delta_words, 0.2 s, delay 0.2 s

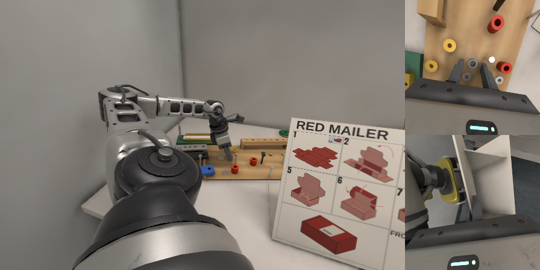R 224 231 -140, -54 81 20, 83 49 25, 3. L 109 371 507, 34 94 0, -1 0 -100, 39. Base. Head 74 29. Camera 405, 0 48 88, 100 0 0

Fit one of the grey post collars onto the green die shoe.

R up 1 tipaway 0 close 3 L right 2 down 6 tipaway 0 B500500500
